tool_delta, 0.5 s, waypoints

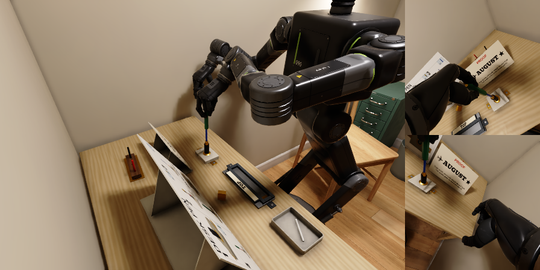R -10 460 1011, 0 100 0, -86 0 -52, 42, tips 15 8 124, 15 85 126, 6 44 74, -10 40 66, -22 39 60. L 4 421 753, -5 100 -2, 92 6 40, 6, tips 16 -35 124, 24 -57 126, 6 -55 125, -11 -43 56, -22 -42 50. Base. Camera 633, -2 57 82, 100 3 0

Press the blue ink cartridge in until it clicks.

R500500500500500500501t500500500i500500500m500500500r500500500l500500499 L500501517500500500494t501491498i498507498m500502500r500500500l501500500 B500500500
